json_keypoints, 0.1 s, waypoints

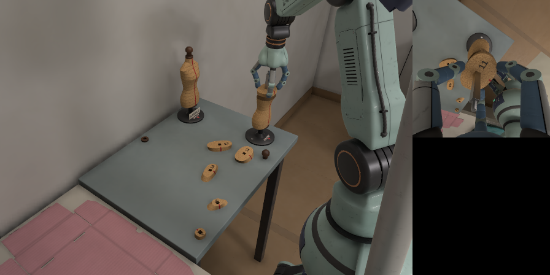R 313 -323 1031, 0 0 -100, -99 13 0, 62, tips 0 -40 146, 33 19 146, -34 18 146. Base. Camera 37 634 1576, 37 -70 -61, -88 -48 1
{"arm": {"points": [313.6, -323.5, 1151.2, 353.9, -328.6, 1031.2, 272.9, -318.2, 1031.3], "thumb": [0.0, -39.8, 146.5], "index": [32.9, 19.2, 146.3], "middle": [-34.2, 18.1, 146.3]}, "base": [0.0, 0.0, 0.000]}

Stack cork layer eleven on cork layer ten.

{"arm": {"points": [312.4, -323.0, 1139.2, 347.1, -327.5, 1019.6, 280.1, -319.7, 1018.9], "thumb": [0.0, -30.2, 144.5], "index": [24.3, 11.4, 143.6], "middle": [-24.6, 12.5, 143.3]}, "base": [-0.4, 0.1, 0.000]}
